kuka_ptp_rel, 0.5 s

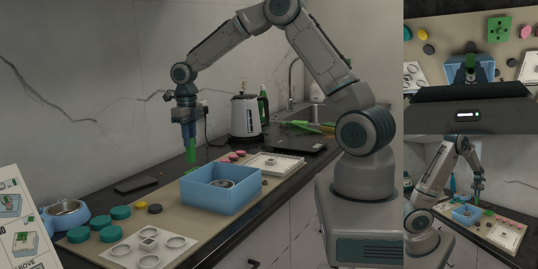R joints 37 31 23 95 -14 57 16, 557 -179 180, 0 0 -100, -42 -91 0, 21. Torso joints 554. Base. Camera 260 975 506, 21 -95 -25, -98 -20 -7

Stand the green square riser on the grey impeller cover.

PTP_REL {A1 1.77, A2 -12.62, A3 1.29, A4 21.41, A5 4.02, A6 -9.72, A7 0.36}
GRIP(0.0)
